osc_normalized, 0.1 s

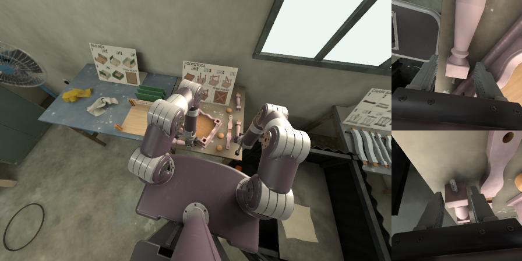R 455 -183 790, 50 3 -86, -7 100 0, 47. L 323 140 788, -1 0 -100, 100 6 -1, 62. Base. Camera 5 16 1678, 43 12 -89, 26 -97 0

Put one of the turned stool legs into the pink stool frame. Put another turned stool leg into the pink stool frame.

[-0.001, 0.002, -0.004, 0.000, 0.000, 0.000, -0.01, -0.001, -0.001, -0.003, 0.000, 0.000, 0.000, -0.31, 0.000, 0.000, 0.000]
